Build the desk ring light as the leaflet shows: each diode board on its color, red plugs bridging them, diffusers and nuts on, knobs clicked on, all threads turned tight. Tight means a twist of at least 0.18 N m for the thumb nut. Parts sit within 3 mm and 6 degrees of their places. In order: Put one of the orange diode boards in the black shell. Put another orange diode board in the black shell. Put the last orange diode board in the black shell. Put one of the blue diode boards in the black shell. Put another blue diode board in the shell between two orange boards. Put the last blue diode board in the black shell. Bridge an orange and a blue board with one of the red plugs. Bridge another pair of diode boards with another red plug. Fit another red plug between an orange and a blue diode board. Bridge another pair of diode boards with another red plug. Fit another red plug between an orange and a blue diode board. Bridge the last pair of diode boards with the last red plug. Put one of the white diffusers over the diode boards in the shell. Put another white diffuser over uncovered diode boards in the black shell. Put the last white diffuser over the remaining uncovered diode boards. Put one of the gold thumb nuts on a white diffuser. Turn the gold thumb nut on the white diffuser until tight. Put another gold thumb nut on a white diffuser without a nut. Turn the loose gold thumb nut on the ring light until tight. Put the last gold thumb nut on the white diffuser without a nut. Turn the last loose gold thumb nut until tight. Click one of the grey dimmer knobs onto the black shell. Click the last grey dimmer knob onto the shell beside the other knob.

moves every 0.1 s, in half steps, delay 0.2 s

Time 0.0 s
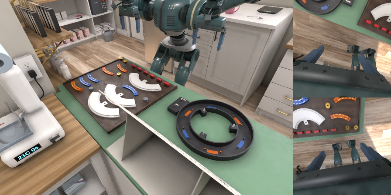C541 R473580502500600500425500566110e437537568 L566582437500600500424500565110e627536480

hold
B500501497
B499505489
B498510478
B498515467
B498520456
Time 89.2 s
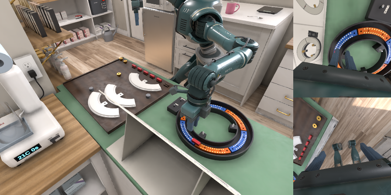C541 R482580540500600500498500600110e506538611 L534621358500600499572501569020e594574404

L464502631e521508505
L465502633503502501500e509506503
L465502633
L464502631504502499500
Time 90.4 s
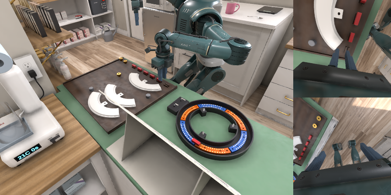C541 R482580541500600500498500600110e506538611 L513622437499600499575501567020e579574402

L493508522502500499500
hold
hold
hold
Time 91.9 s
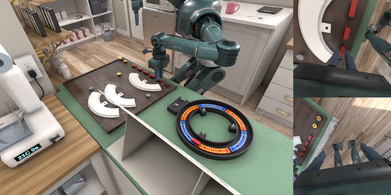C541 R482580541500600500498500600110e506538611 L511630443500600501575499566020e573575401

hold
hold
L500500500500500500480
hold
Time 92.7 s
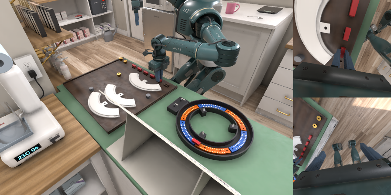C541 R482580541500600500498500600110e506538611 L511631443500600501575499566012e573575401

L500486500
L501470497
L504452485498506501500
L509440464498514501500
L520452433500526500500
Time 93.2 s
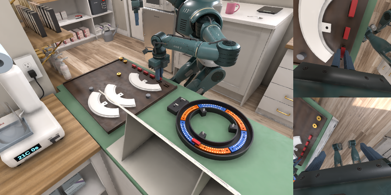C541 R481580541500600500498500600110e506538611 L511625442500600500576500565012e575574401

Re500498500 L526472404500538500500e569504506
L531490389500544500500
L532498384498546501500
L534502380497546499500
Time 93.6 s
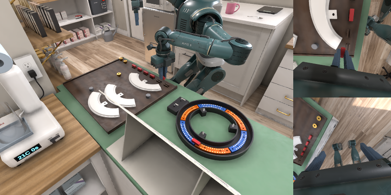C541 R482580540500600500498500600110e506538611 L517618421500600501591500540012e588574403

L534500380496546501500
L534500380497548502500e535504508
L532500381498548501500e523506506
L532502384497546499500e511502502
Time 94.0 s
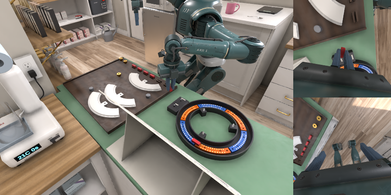C541 R482580541500600500498500600110e506538611 L523618399500600501599500512012e598574405

L532506388497544499500e504498499
L529520400497540499500e499498498
L522534419497532499500e496500498
L510538452497520499500e498500497
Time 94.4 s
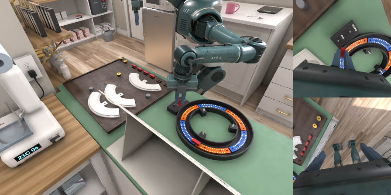C541 R482580541500600500498500600110e506538611 L530620376500600501598500480012e599575405

L504532481e502500499
L499518496e500500500
Le500500500
L498502501
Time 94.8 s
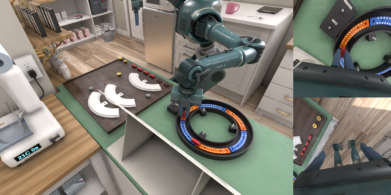C541 R482580541500600500498500600110e506538611 L532626370500600500596500472012e598575405

hold
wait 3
L499504498500502500500
L499508496
L499514496
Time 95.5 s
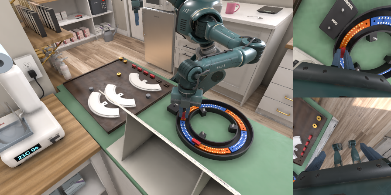C541 R482580541500600500498500600110e506538611 L532626370500600500596500472012e598575405

L499518498
L500516500
L500514500
L501512502
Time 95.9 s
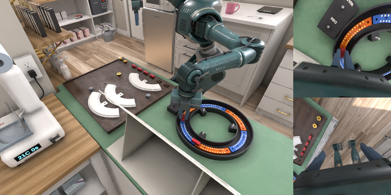C541 R482580540500600500498500600110e506538611 L531630369500600500596500471012e598574405

L500510500
L500506500
hold
hold
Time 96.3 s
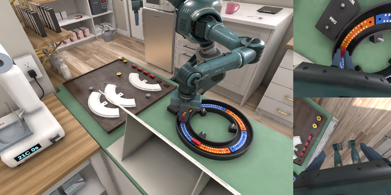C541 R482580541500600500498500600110e506538611 L532632369500600500596500471012e598574405

L500504500500500500510
L500504500500500500508
L500502500
hold
hold
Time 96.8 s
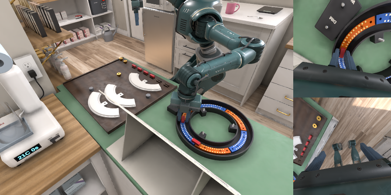C541 R482580540500600500498500600110e506538611 L531632369500600500596500471020e598574405

hold
L500484500
L499466503
L492448520500494500500
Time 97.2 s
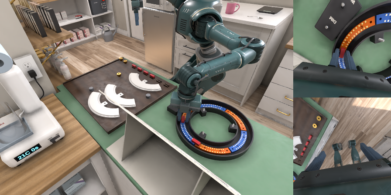C541 R482580540500600500498500600110e506538611 L532631369500600500596500471020e598574405

L483444546500484500500
L471460581500472500500e504504499
L461482609500464500500e499506498
L456496623503458501500e489502495
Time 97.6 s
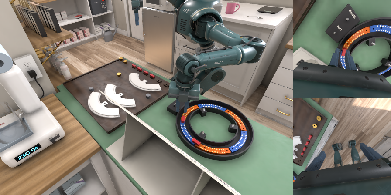C541 R482580541500600500498500600110e506538611 L528621379500600500598500482020e599574405

L455500625503456501500e475500493
L455502625502456499500e466498489
L455502625502458499500e450498488
L455502625503458501500e437498485
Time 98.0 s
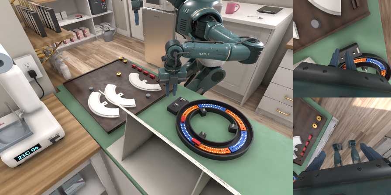C541 R482580540500600500498500600110e506538611 L519620404500600499599500513020e594574404

L456502627503456501500e426500488
L456500627503456501500
L457500622502458499500
L460504615502460499500
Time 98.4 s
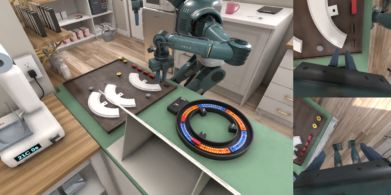C541 R482580541500600500498500600110e506538611 L510620431499600499590501543020e579574402

L464506600502464499500
L475508570503474501500
L485510545503484501500
L492508520
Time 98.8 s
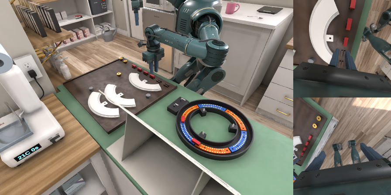C541 R481580541500600500498500600110e506538611 L503621451500600499577501564020e560574403

hold
hold
hold
hold
hold
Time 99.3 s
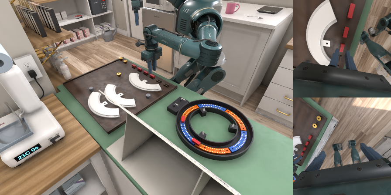C541 R482580541500600500498500600110e506538611 L502622454500600500575500566020e557574404

hold
L500508500
L500518500
L500526500
L499530498
L500528500
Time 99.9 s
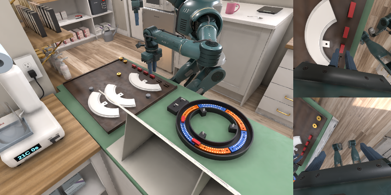C541 R482580541500600500498500600110e506538611 L502626454500600500575500566020e557575403

L500522500
L500514500
L498508501
hold
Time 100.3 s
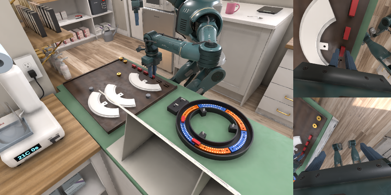C541 R482580541500600500498500600110e506538611 L502631454500600500575500566020e558576403

L500500500
L500500500500498500480
hold
L500500500
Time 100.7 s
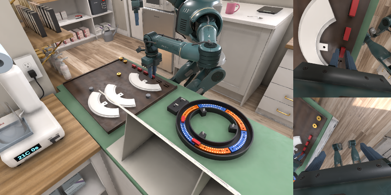C541 R482580541500600500498500600110e506538611 L501631454500600500575500566015e557576403

hold
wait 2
L500484500
L502468496
L509448482500496500500
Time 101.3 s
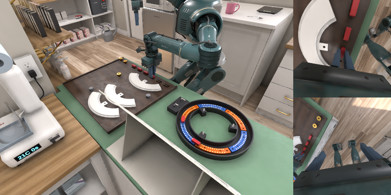C541 R481580540500600500498500600110e506538611 L501630454500600500575500566012e557576403

L522440461500490500500
L537454431500482500500
L549476406499476498500
L556492391499472498500
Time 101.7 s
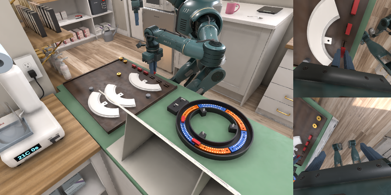C541 R481580541500600500498500600110e506538611 L506619446499600500570500572012e567574402

Re499500498 L560498389500472500500e612506508
L561500388500472500500e605510515
L560500386500470500500e591510520
L562500385499470498500e578504522
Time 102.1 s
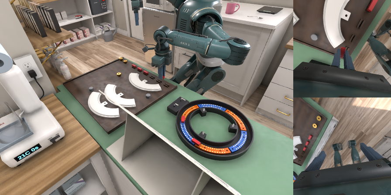C541 R482580541500600500498500600110e506538611 L517618425500600501556500583012e591575403

L562500385497470499500e564502522
L560500386497472499500e554506521
L560500386499472498500
L562500385499470498500
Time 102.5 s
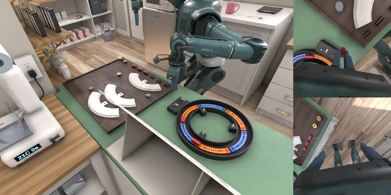C541 R482580541500600500498500600110e506538611 L530618401500600501536500593012e605576408

L562500385497470499500
L559500384497470499500e508500504
L559500384497472499500e496500498
L559500384497472499500e485498493
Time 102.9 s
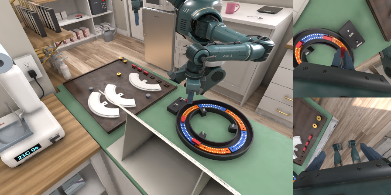C541 R482580541500600500498500600110e506538611 L543618377500600501516499599012e609575410

L561498383497470499500
L559500384497470499500
L558504387497472499500
L550518400497476499500
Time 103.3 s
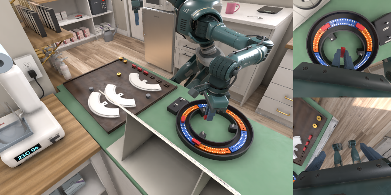C541 R482580541500600500498500600110e506538611 L556618353500600501494499600012e604574407

L541532418496480498500
L523536448496488498500
L507532475499494498500
L499520491
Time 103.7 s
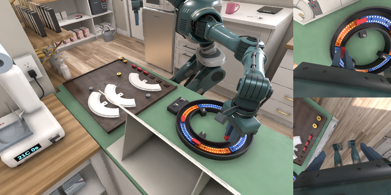C541 R482580540500600500498500600110e506538611 L566623334500600501478499597012e592574403

hold
hold
L498500501
hold
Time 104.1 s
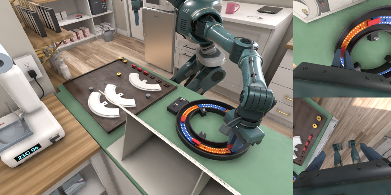C541 R482580541500600500498500600110e506538611 L567626332500600501476499597012e590574403

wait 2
L501504504498500501500
L501508509
L502516506
L499520503
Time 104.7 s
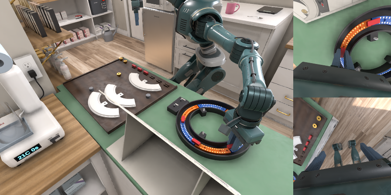C541 R481580540500600500498500600110e506538611 L567627333500600500476500597012e593574404

L498520501
L500514500
L502512499
L500516500
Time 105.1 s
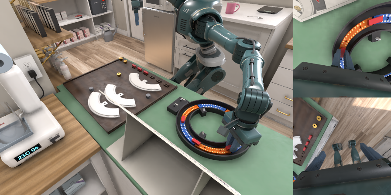C541 R482580541500600500498500600110e506538611 L567630333500600500476500597012e594575404

hold
hold
hold
L499502498
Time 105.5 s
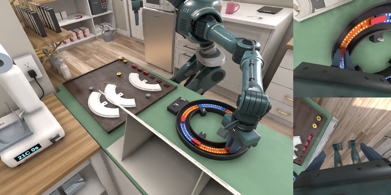C541 R482580541500600500498500600110e506538611 L567632333500600500476500597012e594575404

hold
L500502500
hold
L500500500
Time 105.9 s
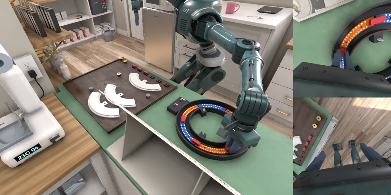C541 R482580541500600500498500600110e506538611 L567632333500600500476500597012e593575404

hold
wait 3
L500500500500500500510
L500500500500500500508
hold
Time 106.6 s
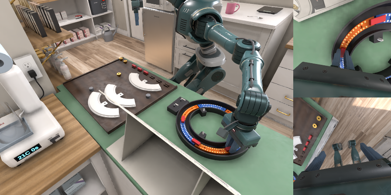C541 R482580541500600500498500600110e506538611 L567632333500600500476500597017e593575404

hold
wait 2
L500488500
L499474503
L491456518500504500500
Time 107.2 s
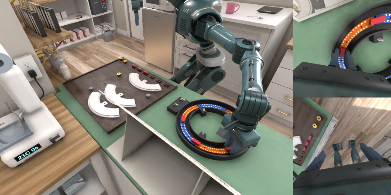C541 R482580540500600500498500600110e506538611 L567632333500600500476500597020e594575404

L478446539500510500500
L460460569500516500500
L445484593500522500500
L438498608500524500500
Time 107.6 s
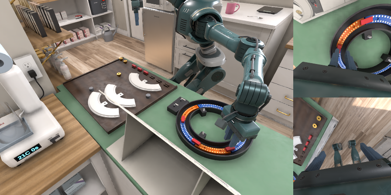C541 R482580540500600500498500600110e506538611 L564622339500600499481500598020e601574406

L438502611503526501500
L436502612503526501500e523508509
L436502612503526501500e511508505
L436502612503526501500e500504500
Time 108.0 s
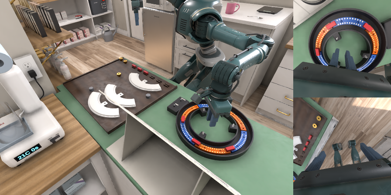C541 R482580541500600500498500600110e506538611 L551621361500600499499501600020e609574410

L436502612503526501500e491502494
L436502612503526501500e481504494
L436502612503526501500e471502486
L436502612503526501500e460500481
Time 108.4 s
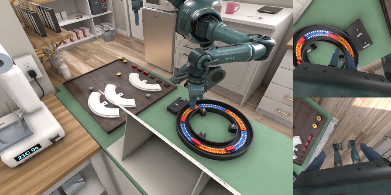C541 R482580541500600500498500600110e506538611 L538621384500600498518502598020e608575409

L435502610503526501500e449500479
L437500609503526501500e438500477
L437500609503526501500
L438500611503526501500
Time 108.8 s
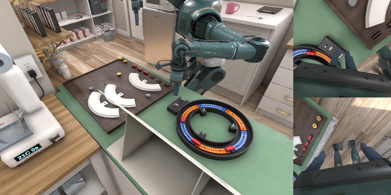C541 R482580541500600500498500600110e506538611 L523621410500600499538501592020e598575405

L439502610503526501500
L438502608502526499500
L438500608502526499500
L438500608500526500500
